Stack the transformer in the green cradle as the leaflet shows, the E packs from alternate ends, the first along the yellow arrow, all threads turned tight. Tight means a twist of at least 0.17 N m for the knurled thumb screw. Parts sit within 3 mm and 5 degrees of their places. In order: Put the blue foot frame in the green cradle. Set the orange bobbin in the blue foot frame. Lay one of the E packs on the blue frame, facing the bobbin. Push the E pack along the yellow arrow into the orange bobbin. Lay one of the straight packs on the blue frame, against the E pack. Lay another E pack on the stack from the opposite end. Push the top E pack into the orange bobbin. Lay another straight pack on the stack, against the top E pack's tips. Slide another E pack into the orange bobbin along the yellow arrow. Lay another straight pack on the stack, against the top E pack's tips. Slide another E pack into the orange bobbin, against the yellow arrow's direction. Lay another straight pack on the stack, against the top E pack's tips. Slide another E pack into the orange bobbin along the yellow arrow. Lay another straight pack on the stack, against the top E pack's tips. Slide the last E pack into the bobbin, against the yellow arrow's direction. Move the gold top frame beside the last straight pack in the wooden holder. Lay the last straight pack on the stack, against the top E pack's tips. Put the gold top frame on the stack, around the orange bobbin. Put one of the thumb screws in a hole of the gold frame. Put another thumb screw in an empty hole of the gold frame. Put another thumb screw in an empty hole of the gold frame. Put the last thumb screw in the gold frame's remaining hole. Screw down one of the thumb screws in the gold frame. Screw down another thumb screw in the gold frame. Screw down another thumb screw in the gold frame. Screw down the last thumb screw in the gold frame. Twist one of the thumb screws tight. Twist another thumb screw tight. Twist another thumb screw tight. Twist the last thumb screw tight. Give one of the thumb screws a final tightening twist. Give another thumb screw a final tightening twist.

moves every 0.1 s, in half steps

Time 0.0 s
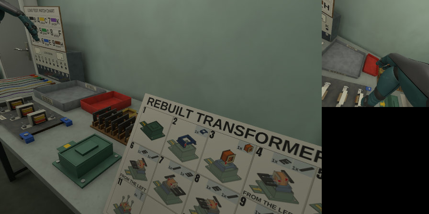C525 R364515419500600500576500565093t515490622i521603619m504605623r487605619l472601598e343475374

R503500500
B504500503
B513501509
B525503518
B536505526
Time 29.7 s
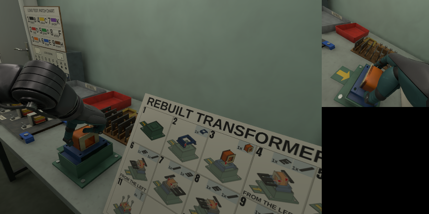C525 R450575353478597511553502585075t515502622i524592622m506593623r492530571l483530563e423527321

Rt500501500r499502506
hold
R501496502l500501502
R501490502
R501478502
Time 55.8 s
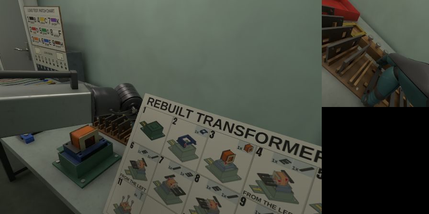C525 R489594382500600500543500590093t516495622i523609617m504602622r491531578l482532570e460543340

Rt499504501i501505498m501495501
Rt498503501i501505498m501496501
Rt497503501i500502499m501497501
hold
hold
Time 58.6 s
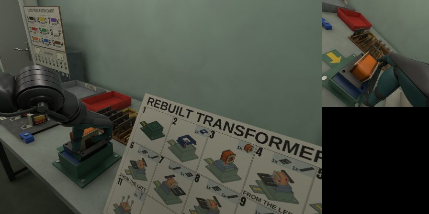C525 R457578347499600500544500590093t514495622i523614614m504603623r491531578l482532570e428529306

R494504506
R491504508
R491504508502498499500
R493504507
R494504506
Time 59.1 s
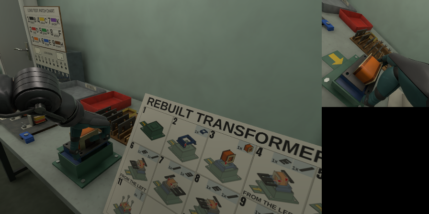C525 R455579348500600501543499590093t514495622i523614614m504603623r491531578l482532570e426530307

R496504505
hold
R499502503
hold
hold
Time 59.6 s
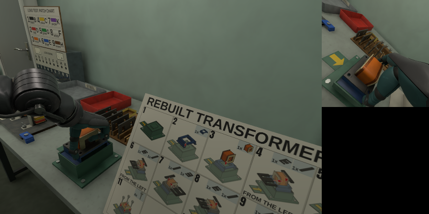C525 R454580349500600501543499590093t514495622i523614614m504603623r491531578l482532570e425530308

Rt500501500i501502499m499496501
Rm499494501
Rt501501500
Rt501501500i500502499
R500498500i500502499
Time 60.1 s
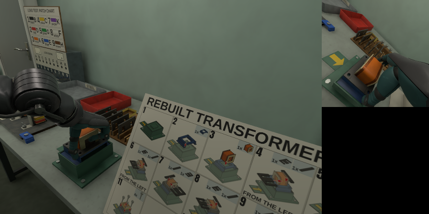C525 R454580349500600501543499590093t515494622i524616613m503601623r491531578l482532570e425530308

hold
R500500500500502500500
hold
R501502502
hold
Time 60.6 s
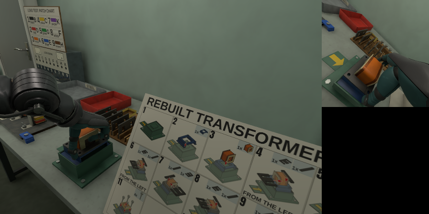C525 R454580349500600501544499590093t515494622i524618612m504602623r491531578l482532570e425530308

hold
Rt500501500i500502499m501499500
Ri500501500m500499500
Rt500499500m500501500
R500498500i500499501
R500494500t500498500m500501500
R503490501m500501500
R503482501
R504474500t500498500i500495503m501502500
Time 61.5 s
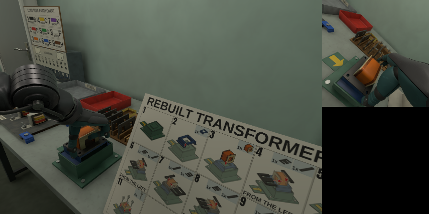C525 R454578349500600501544499590093t515492622i524617613m503603623r491531578l482532570e425528307

R504478500i500491505m502502500
R502486499i500490505
Ri500492504m502501500
Ri500495502m501500500
Ri500497501
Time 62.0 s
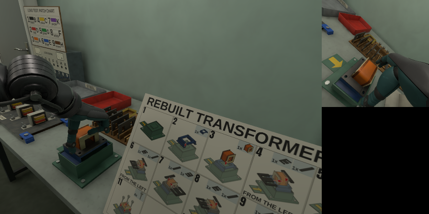C525 R455574348500600501544499590093t515490622i524605618m506605623r491531578l482532570e425525307

Ri500498501
hold
R502502503
R500502504
R500504504
hold
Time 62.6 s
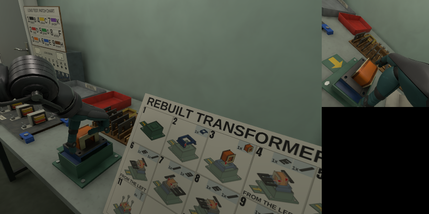C525 R455574349500600501544499590093t515490622i524604619m506605623r491531578l482532570e425526308

R501502502
hold
hold
R500506500
R500514500497502499500
R501520502
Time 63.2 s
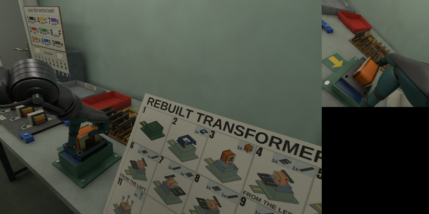C525 R454577349500600500544500590093t515490622i524604619m506605623r491531578l482532570e425527308

R501524502
R500520500
R500512500
hold
R501502502
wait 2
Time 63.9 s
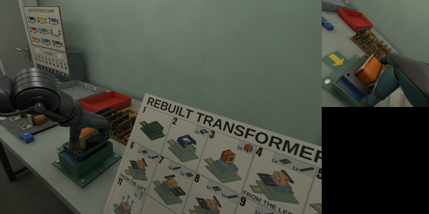C525 R454580349500600500544500590093t515490622i524604619m506605623r491531578l482532570e425530308

Rt501504500i498503499m498497500
Ri499502499
Ri499502499
Rt500502500i500502499m499497500
Rt500502500i501504498m500497500
Rt500503500i501505498m500496500
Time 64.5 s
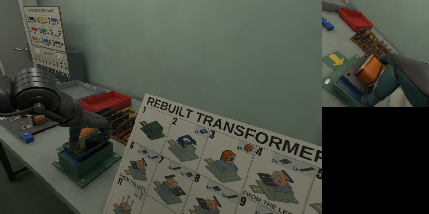C525 R454580349500600500544500590093t516494622i523608617m504602623r491531578l482532570e425530308

Rt500504500i501505498m500495501
Rt500504500i500505498m500494501
hold
Rt499504500m501494501
Ri500502499
hold
